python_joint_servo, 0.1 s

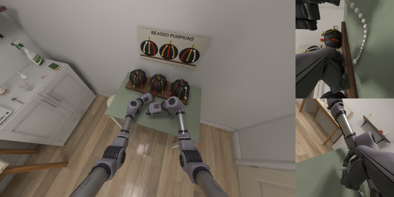R joints 24 -2 68 -132 88 85, 510 -26 869, 10 21 -97, -7 98 21, 1, tips 14 35 108, 22 56 108, 5 45 63, -12 43 55, -28 40 51. L joints 27 -10 45 -114 32 36, 679 -3 856, 80 -1 -60, -11 98 -17, 10, tips 15 -28 108, 22 -65 110, 5 -43 74, -11 -40 66, -27 -38 59. Torso joints 575. Base. Head 0 60. Camera 227 0 1592, 50 0 -87, 0 -100 0
right.servo_j([0.410, -0.029, 1.184, -2.310, 1.543, 1.478])
right.gripper.move(0.001)
right.move_thumb(0.014, 0.035, 0.108)
right.move_index(0.022, 0.056, 0.108)
right.move_middle(0.005, 0.045, 0.063)
right.move_ring(-0.012, 0.043, 0.055)
right.move_little(-0.028, 0.040, 0.051)
left.servo_j([0.476, -0.172, 0.785, -1.991, 0.552, 0.622])
left.gripper.move(0.010)
left.move_thumb(0.015, -0.028, 0.108)
left.move_index(0.022, -0.065, 0.110)
left.move_middle(0.005, -0.043, 0.074)
left.move_ring(-0.011, -0.040, 0.066)
left.move_little(-0.027, -0.038, 0.059)
torso.move(0.575)
base.move(0.000, 0.000, 0.000)
head.move(0.002, 1.046)

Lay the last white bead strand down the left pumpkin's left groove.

right.servo_j([0.376, -0.022, 1.215, -2.262, 1.506, 1.333])
right.gripper.move(0.000)
right.move_thumb(0.016, 0.040, 0.105)
right.move_index(0.022, 0.052, 0.106)
right.move_ring(-0.012, 0.042, 0.056)
left.servo_j([0.485, -0.163, 0.793, -2.063, 0.621, 0.711])
left.gripper.move(0.011)
left.move_index(0.023, -0.065, 0.110)
left.move_ring(-0.011, -0.040, 0.065)
